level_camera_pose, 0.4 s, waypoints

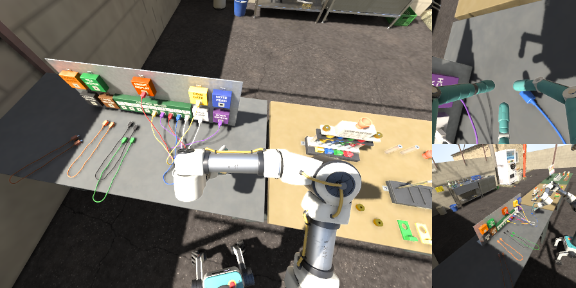R 36 648 282, 39 68 61, -37 73 -58, 30, tips 0 -22 199, 18 11 199, -18 11 199. Base. Camera 750, 0 89 46, 100 0 0
R509662320539568561463573442030t500500500i500500500m500500500 B500500500

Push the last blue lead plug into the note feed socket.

R508677320545571554455571446030m499500500
